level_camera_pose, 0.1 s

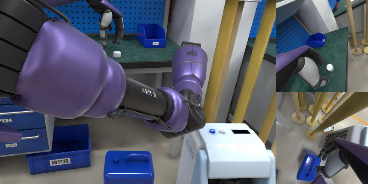R 172 629 991, -64 77 1, 73 62 -29, 43, tips 26 48 217, 42 117 219, 11 117 219, -17 70 115, -37 68 104. L -133 359 1314, -1 100 -1, -55 -2 -83, 67, tips 26 -36 218, 41 -129 219, 11 -129 219, -17 -70 116, -37 -68 104. Camera 1249, 3 46 89, 100 -6 0
R543657498436577501573562471043t500500500i500500500m500500500r500500500l500500500 L467590578499600499445498417067t500500500i500500500m500500500r500500500l500500500

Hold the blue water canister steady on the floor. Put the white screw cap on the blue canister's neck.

R540666498438578503570557457046t500498501i500501500m500501500r500500501 L469591579500600500448500415068r499500500l501500500
